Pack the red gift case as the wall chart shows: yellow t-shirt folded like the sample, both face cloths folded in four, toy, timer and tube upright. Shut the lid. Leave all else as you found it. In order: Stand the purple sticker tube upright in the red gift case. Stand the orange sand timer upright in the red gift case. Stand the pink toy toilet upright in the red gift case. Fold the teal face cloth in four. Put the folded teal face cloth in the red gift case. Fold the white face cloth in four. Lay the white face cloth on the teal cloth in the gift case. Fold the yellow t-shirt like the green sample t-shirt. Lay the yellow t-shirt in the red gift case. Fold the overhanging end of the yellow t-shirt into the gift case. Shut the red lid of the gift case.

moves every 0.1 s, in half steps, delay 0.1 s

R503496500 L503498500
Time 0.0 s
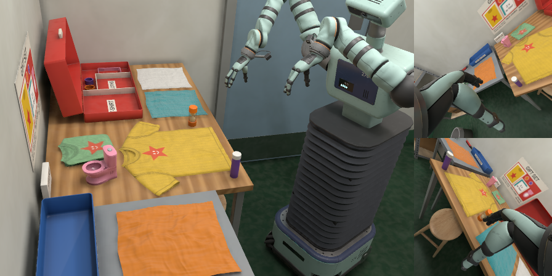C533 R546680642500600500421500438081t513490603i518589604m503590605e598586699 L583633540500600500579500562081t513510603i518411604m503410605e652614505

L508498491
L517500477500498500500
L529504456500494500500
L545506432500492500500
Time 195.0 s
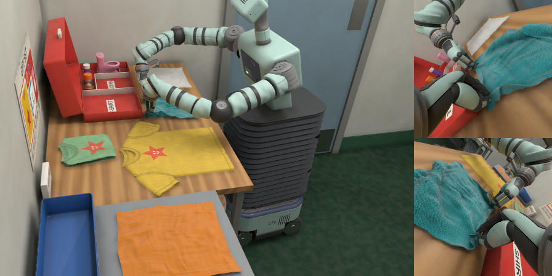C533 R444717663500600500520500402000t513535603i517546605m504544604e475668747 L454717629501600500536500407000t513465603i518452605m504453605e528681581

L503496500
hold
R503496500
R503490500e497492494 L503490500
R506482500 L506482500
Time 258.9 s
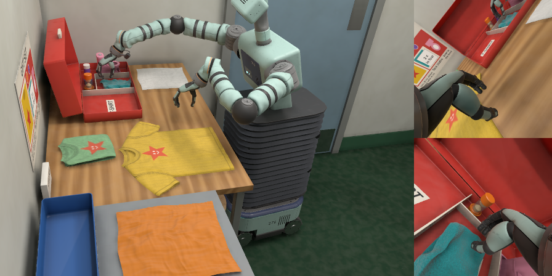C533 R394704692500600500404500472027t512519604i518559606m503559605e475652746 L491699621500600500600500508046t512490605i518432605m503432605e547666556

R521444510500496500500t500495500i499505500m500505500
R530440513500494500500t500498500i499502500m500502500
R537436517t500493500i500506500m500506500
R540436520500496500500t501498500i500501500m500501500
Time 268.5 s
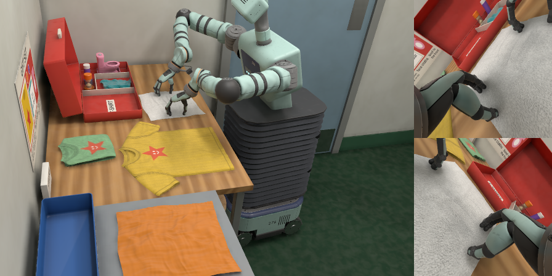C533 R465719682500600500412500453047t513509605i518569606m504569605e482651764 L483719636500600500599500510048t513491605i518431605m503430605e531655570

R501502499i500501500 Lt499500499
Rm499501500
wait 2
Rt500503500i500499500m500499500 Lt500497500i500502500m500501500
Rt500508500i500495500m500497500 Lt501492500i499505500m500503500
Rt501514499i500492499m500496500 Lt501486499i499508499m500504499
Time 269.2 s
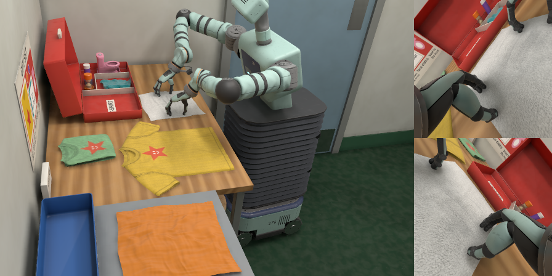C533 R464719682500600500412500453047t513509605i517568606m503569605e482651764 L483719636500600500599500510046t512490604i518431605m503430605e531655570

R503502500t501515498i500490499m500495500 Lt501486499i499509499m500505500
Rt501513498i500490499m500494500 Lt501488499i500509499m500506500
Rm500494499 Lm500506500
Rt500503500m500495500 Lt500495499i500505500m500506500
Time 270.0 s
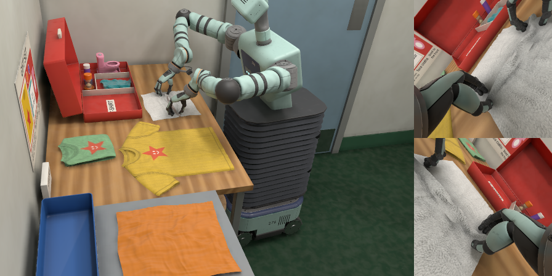C533 R465719682500600500412500453027t513521604i518560605m503561605e482651764 L483719636500600500599500510017t514472602i518445604m504440604e531655570

Rt500503500m500499500 Lt500495499i500505499m500505500
Rt500509498i500494499m500497499
Rt501514497i500491498m500496499 Lt500499500i500502500
Rm500496499 Lt500499500i500501500m500503500
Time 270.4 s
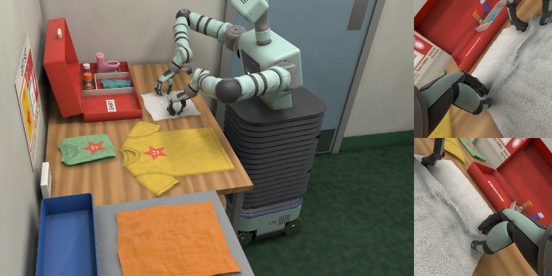C533 R464719682500600500412500453021t513525604i518557605m503559605e482651764 L483719636500600500599500510009t514468602i518449604m504444604e531655570

Rt501508497i499493498m500497499 Lt500496499i500503499m500504499
Rt500505499i499495499m500497500
Lt500495499i500503500m499504500
Ri500497500 L503498500i500503500
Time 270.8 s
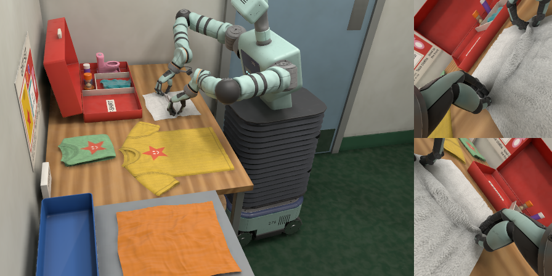C533 R464719682500600500412500453006t514534602i517550603m504555604e482651764 L483719636500600500599500510004t514465601i518451603m504447604e531655570

Rt500504499i500496499m500497500
Rm500496500 Lt500496499i500504499m500503500
Rt500505499i500496499
Ri500496499 Lt500495499i500504499m500503500
Rt500506498i500496499 Lm500503499
Ri500495499m500497500 Li499505498m500504499
Rt500506498 Lt500495498
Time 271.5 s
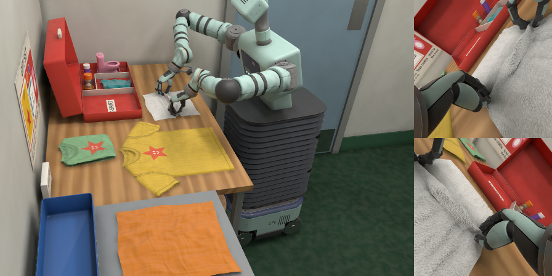C533 R465719682500600500412500453003t514535602i517549604m504552604e482651764 L483719636500600500599500510001t514464602i518452604m503449604e531655570

Lt500494498
Rt500507498i500495499m500498500
Ri500494498m500498499
Li500506498
Rt500507497m500498499
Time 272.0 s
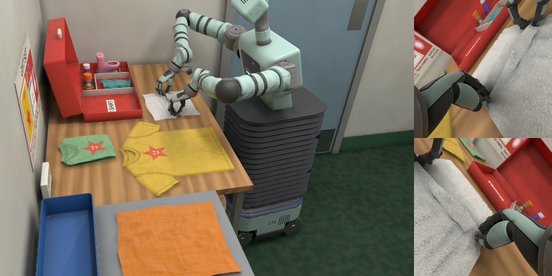C533 R464719682500600500412500453001t514535603i518548604m504549604e482651764 L483719636500600500599500510000t514464602i517452604m503449605e531655570

Rm500498500
hold
Lm500504499
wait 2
R503494500 L503494500
R503488500 L501488499
R501476501 L501476499
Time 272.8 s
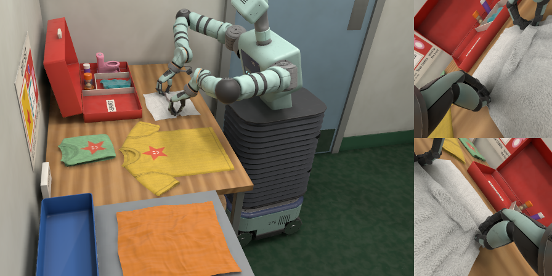C533 R465718682500600500412501453000t514535602i518548604m504548604e482650764 L483718636500600500599500510000t514464602i517452604m503452604e531654570

R503462500 L500462500
R503454500 L499454499i500507498
R501450499e507468504 L496450499
R499442499 L490446499
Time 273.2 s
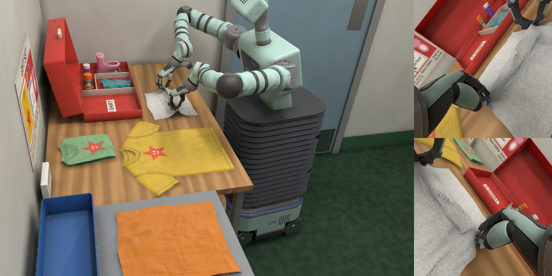C533 R464709682500600500412500453000t514535602i518548604m504548604e484645765 L482709636500600500599500510000t514464602i518453604m503452604e532648570

R496436499 L489442497500502500500t500493497m501502499
R490434499 L482436496
R484430499 L475432494500504500500
R480434497 L472436494
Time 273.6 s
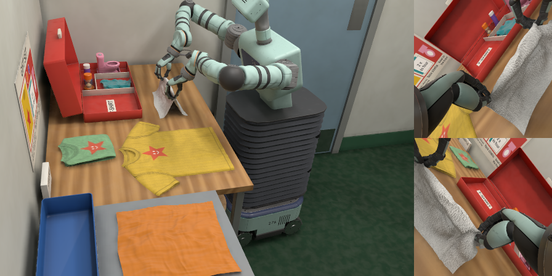C533 R462695682501600500412501453000t514535602i518548604m504548604e487638767 L477695635500600500600500508000t514464602i518453604m504452604e534640570

R477442497 L469444495500502500500
R467448496 L460448495
R458452495 L455452495
R448456493 L449456495
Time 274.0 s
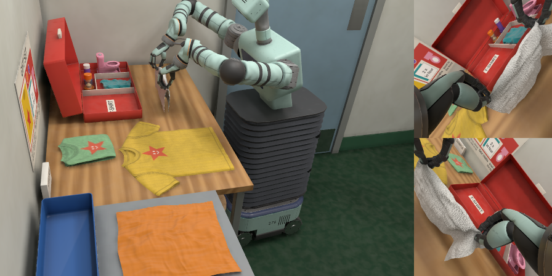C533 R454684681501600500412501453000t514535602i518548604m504548604e487635766 L468684634501600500600499507000t514464602i518453604m504452604e533636573

R439462493 L442460493
R439474493 L441472492
R438486492 L441482492
R435492489 L436492490
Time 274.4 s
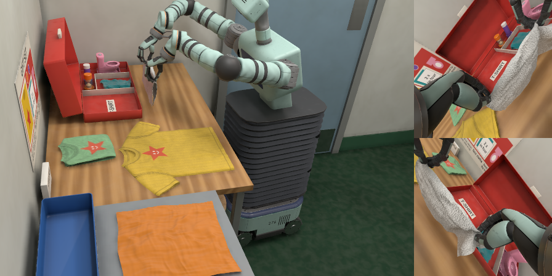C533 R440678680501600500412501453000t514535602i518548604m504548604e485635762 L454678633501600501600499507000t514464602i518453604m504452604e529636579

R433498488 L433498488
R432502486 L432502486
R433504488e479512459 L432504486
R443506492 L441506489
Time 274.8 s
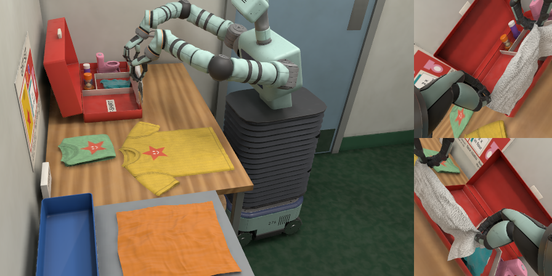C533 R424679677501600500412501453000t514535602i518548604m504548604e480637754 L439678630501600501600499507000t514464602i518453604m504452604e522641588

R453506496 L450508493
R463514500499500501500 L460512497
R473524502 L473522502
R487528501 L486530503
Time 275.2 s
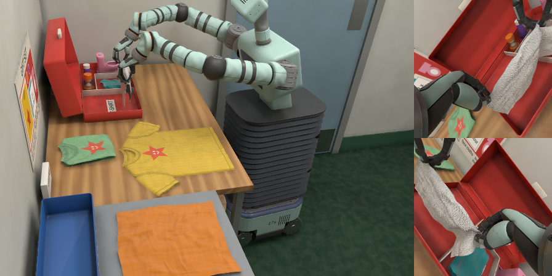C533 R415683677501600500412501452000t514535602i518548604m504548604e478641750 L429682630501600501600499507000t514464602i518453604m504452604e518645597

R503528503 L500532503
R517528506 L516530504
R527526510 L528528508
R535524510 L535524510
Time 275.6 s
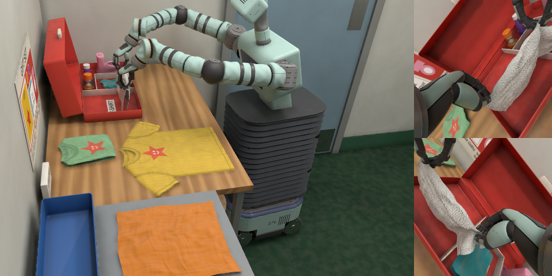C533 R417690678501600500412501453000t514535602i518548604m504548604e478643753 L431690631500600500600500508000t514464602i518453604m504452604e519649594

R540520511 L538520510e510500476
R544518510 L544518510
R548516508 L548516508
R550516507 L550518507
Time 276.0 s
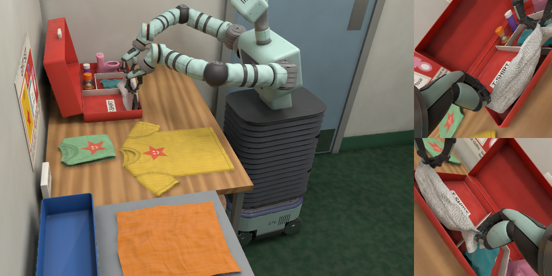C533 R426695681500600500412500453000t514535602i518548604m504548604e481644758 L439694633500600500600500508000t514464602i518453604m504452604e521648587

R548518505 L548518505
R545520505 L547520504
R542522503 L544522504
R542522503 L542522503
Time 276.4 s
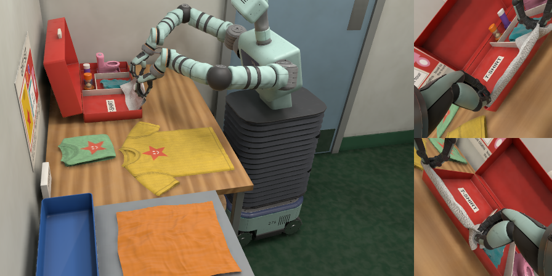C533 R436700682500600500412500453000t514535602i518548604m504548604e483644763 L449699635500600500600500508000t514464602i518453604m504452604e524649582

R542522503 L544524501
R544522501 L544522501
R542522500e500500500 L542522500
R544522498e499502499 L544522498
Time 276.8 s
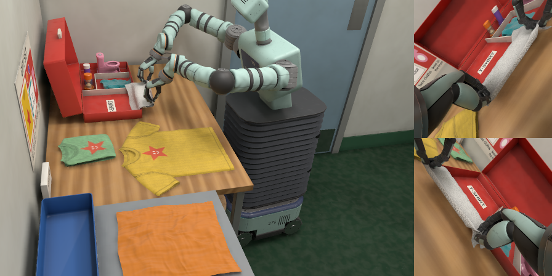C533 R445706682500600500412500453000t514535602i518548604m504548604e484645765 L458705635500600500600500508000t514464602i518453604m504452604e527650577

R545520497 L545522497
R544520496 L545522497
R542520497 L544518498
R544518498 L544518498
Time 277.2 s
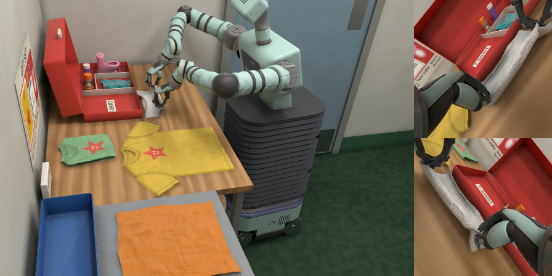C533 R454711682500600500412500453000t514535602i518548604m504548604e483647765 L468711635500600500600500508000t514464602i518453604m504452604e529652573

R545514500 L544516498
R544514501 L542514500
R544514501 L544514501
R541512501 L542512503
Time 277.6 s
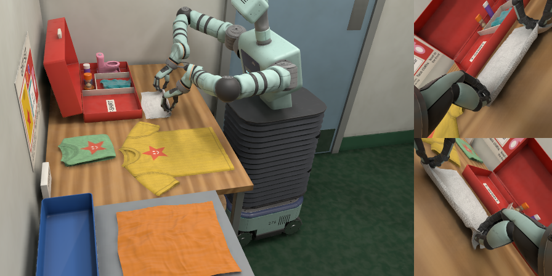C533 R463714682501600500412500453000t514535602i518548604m504548604e483648765 L476714635500600500600500508000t514464602i518453604m504452604e531653570

R537510503 L538508501
R530506501 L530506501
R520502500 L520502503
R510498501
